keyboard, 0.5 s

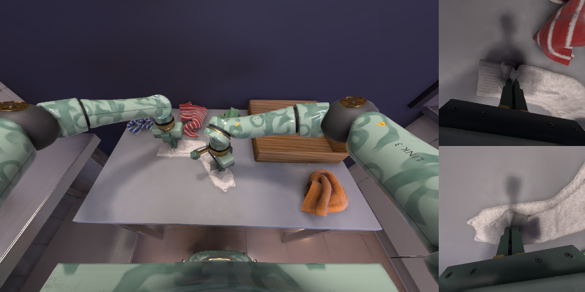R 2 514 292, 1 100 0, -56 1 83, 3. L -202 515 406, -1 100 -1, 100 1 0, 3. Base. Head 0 52. Camera 1337, 0 79 62, 100 0 0

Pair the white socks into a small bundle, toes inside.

R> a2 f4 s5 x2 L> a2 f4 s5 x1
